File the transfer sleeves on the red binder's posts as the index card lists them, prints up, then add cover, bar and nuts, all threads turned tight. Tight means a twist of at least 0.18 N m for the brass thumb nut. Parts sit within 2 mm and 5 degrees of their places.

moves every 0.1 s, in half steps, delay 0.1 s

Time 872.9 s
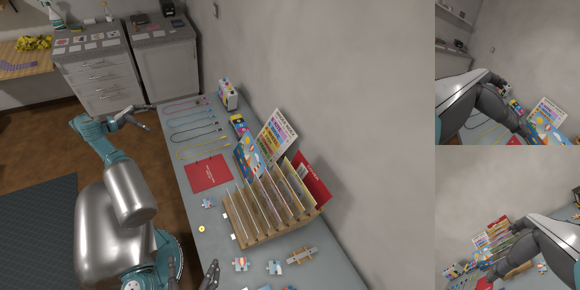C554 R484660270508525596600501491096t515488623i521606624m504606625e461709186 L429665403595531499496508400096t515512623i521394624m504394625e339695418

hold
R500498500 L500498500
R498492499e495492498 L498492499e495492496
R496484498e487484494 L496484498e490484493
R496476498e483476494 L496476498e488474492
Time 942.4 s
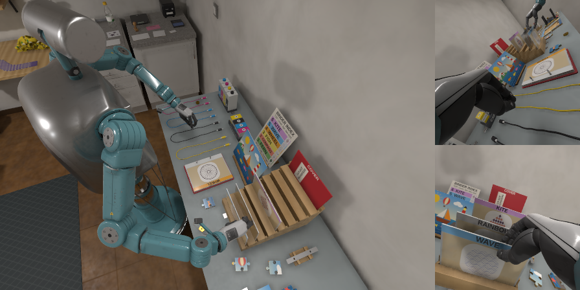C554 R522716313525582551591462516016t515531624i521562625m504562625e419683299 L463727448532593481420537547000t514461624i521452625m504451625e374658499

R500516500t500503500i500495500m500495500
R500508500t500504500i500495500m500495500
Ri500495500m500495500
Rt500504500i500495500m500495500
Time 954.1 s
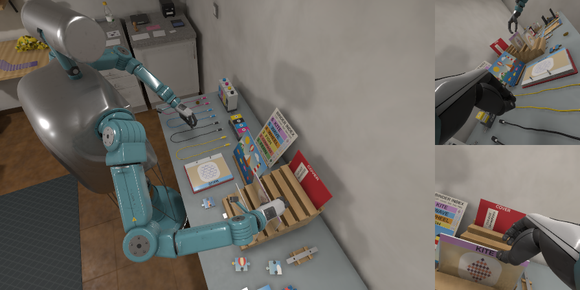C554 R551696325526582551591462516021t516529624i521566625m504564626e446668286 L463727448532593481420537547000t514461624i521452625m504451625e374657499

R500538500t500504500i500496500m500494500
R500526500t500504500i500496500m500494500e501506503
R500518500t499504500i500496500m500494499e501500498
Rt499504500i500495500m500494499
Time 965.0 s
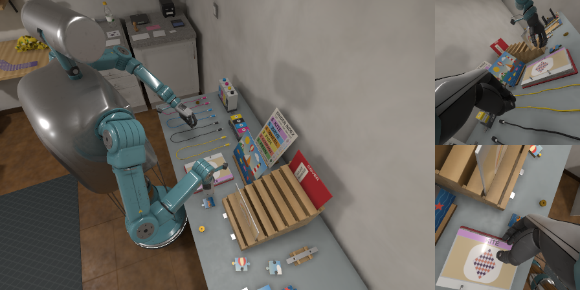C554 R494727366502572569509569428026t515526624i521568625m504567625e441684300 L463727448532593481420537547000t514461624i521452625m504451625e374658499

R561396490491468472500
R566404490490468469500
R569410489490468469500e560454479
R569416487492468470500e553452480
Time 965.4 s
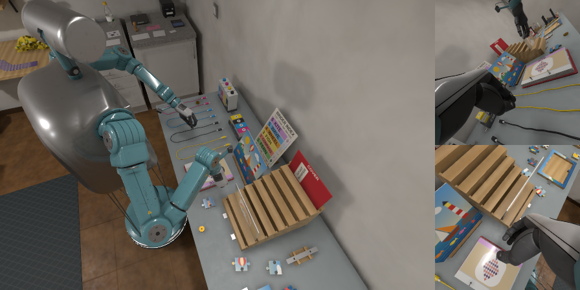C554 R507706364503577564539558429026t515526624i521568625m504567625e455676296 L463727448532593481420537547000t514461624i521452625m504451625e374657499

R573422485492468470500
R573428485492468470500
R577434484492468470500
R578440483492468470500
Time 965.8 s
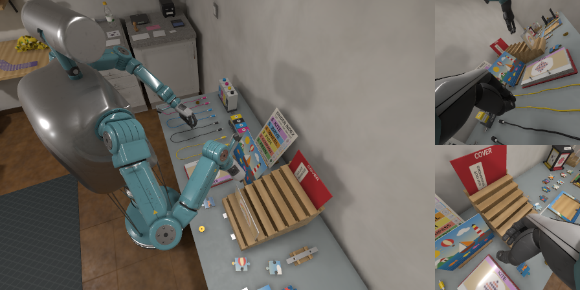C554 R522690360505580560566542438026t515526624i521568625m504567625e463668293 L463727448532593481420537547000t514461624i521452625m504451625e374657499

R582446480492468470500
R584452479490468469500
R586458480490470469500
R587464478491470467500e516476494
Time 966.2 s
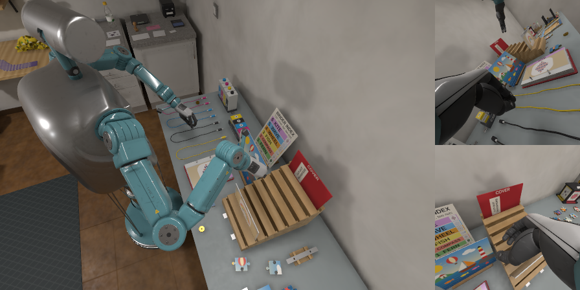C554 R540679356509583556586522454026t515526624i521568625m504567625e467662292 L463727448532593481420537547000t514461624i521452625m504451625e374657499

R590470477492468468500
R590476475492468470500
R595482475492468470500
R597490476490468469500
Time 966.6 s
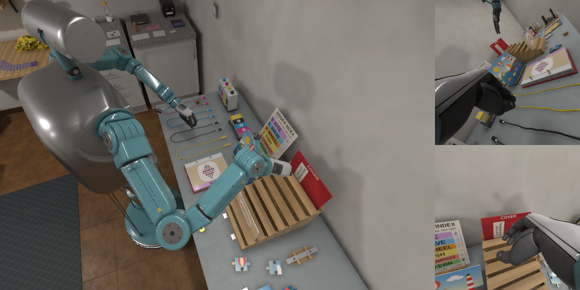C554 R559673351514584553597499475026t515526624i521568625m504567625e472657292 L463727448532593481420537547000t514461624i521452625m504451625e374658499

R597492476491468467500
R595494475492470470500 Li501498500
R585494477493474473500
R573496480493476477500e540458523
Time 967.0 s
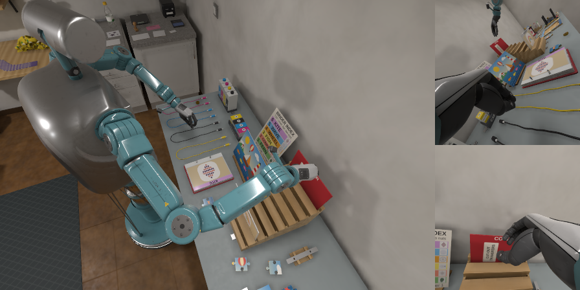C554 R579671346520583551597478498026t515526624i521568625m504567625e480649295 L463727448532593481420537547000t514461624i522452625m504451625e374658499

R564500481494480480500e540462527
R558510478496484480500e537500543
R547524484496486485500
R527524499497490492500
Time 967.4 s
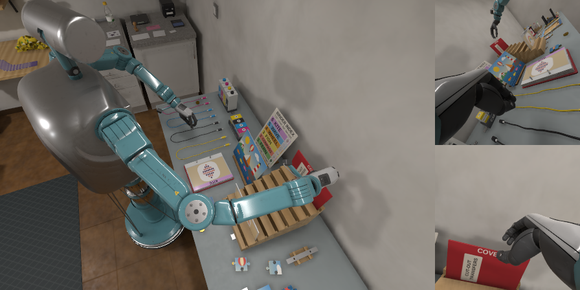C554 R592671341525582551593464513026t515526624i521568625m504567625e488648303 L463727448532593481420537547000t514461624i522452625m504451625e374658499

R510512502
hold
hold
hold
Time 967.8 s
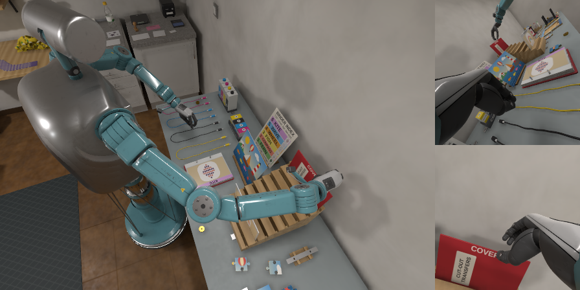C554 R594674341525582551591462516026t515526624i521568625m504567625e490649306 L463727448532593481420537547000t514461624i522452625m504451625e374657499

hold
R497518497499502497500t500505500i500496500m500495500
R495536496
R497542497i500496500m500495500
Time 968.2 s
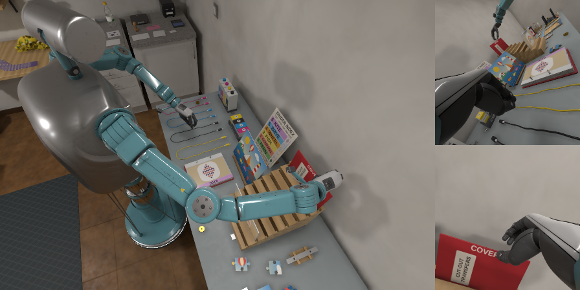C554 R594676340526582550591462515022t515529624i521566625m504565625e489651305 L463727448532593481420537547000t514461624i522452625m504451625e374657499

R501534498t500504500i500496500m500495500 Li500498500
R500524500t500504500i500496500m500495500
R500516500t500504500i500496500m500495500
Rt500504500i500496500m500495500
